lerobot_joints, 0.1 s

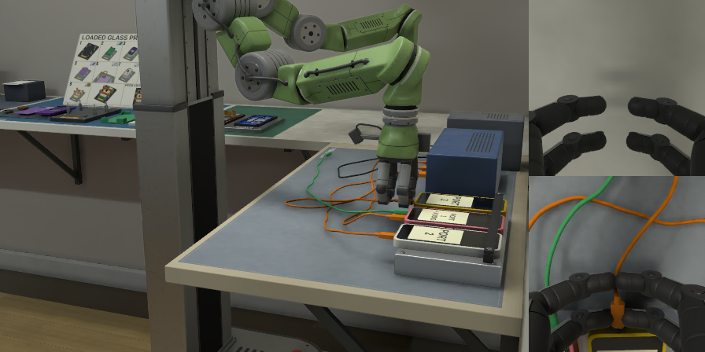R joints 18 12 14 77 132 131 24, 501 -337 881, -1 0 -100, -1 100 0, 0, tips 19 -7 131, 18 6 131, -18 11 129, -18 -11 130. L joints 41 -27 71 56 136 125 6, 363 440 921, 0 0 -100, -1 100 0, 18, tips 18 16 130, 18 -17 130, -18 -17 130, -18 17 130. Torso joints 810. Base. Camera 716 -1481 1251, -37 89 -26, 93 38 -2
{"right_j1.pos": 18.2, "right_j2.pos": 12.0, "right_j3.pos": 13.9, "right_j4.pos": 77.4, "right_j5.pos": 132.4, "right_j6.pos": 130.5, "right_j7.pos": 23.9, "right_grip.pos": 0, "right_thumb_x.pos": 18.5, "right_thumb_y.pos": -7.1, "right_thumb_z.pos": 130.5, "right_index_x.pos": 18.4, "right_index_y.pos": 6.1, "right_index_z.pos": 130.6, "right_middle_x.pos": -18.4, "right_middle_y.pos": 11.2, "right_middle_z.pos": 128.9, "right_ring_x.pos": -18.4, "right_ring_y.pos": -11.0, "right_ring_z.pos": 129.5, "left_j1.pos": 40.6, "left_j2.pos": -27.0, "left_j3.pos": 71.4, "left_j4.pos": 56.0, "left_j5.pos": 136.1, "left_j6.pos": 125.2, "left_j7.pos": 5.8, "left_grip.pos": 14, "left_thumb_x.pos": 18.1, "left_thumb_y.pos": 16.5, "left_thumb_z.pos": 130.3, "left_index_x.pos": 18.4, "left_index_y.pos": -17.0, "left_index_z.pos": 130.2, "left_middle_x.pos": -18.4, "left_middle_y.pos": -17.1, "left_middle_z.pos": 130.4, "left_ring_x.pos": -18.4, "left_ring_y.pos": 16.9, "left_ring_z.pos": 130.5, "t1.pos": 810.4, "forward.pos": 0.0, "left.pos": 0.0, "turn_left.pos": 0.0}

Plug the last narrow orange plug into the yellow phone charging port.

{"right_j1.pos": 17.7, "right_j2.pos": 14.4, "right_j3.pos": 13.2, "right_j4.pos": 75.4, "right_j5.pos": 133.1, "right_j6.pos": 129.4, "right_j7.pos": 24.9, "right_grip.pos": 0, "right_thumb_x.pos": 18.5, "right_thumb_y.pos": 8.0, "right_thumb_z.pos": 119.0, "right_index_x.pos": 18.4, "right_index_y.pos": -16.6, "right_index_z.pos": 113.1, "right_middle_x.pos": -18.4, "right_middle_y.pos": -9.7, "right_middle_z.pos": 116.0, "right_ring_x.pos": -18.4, "right_ring_y.pos": 10.2, "right_ring_z.pos": 114.7, "left_j1.pos": 40.4, "left_j2.pos": -26.4, "left_j3.pos": 71.1, "left_j4.pos": 55.6, "left_j5.pos": 136.0, "left_j6.pos": 125.2, "left_j7.pos": 6.0, "left_grip.pos": 14, "left_thumb_x.pos": 18.1, "left_thumb_y.pos": 16.4, "left_thumb_z.pos": 130.3, "left_index_x.pos": 18.4, "left_index_y.pos": -16.8, "left_index_z.pos": 130.1, "left_middle_x.pos": -18.4, "left_middle_y.pos": -17.4, "left_middle_z.pos": 130.4, "left_ring_x.pos": -18.4, "left_ring_y.pos": 17.2, "left_ring_z.pos": 130.5, "t1.pos": 810.4, "forward.pos": -0.2, "left.pos": 0.0, "turn_left.pos": 0.0}
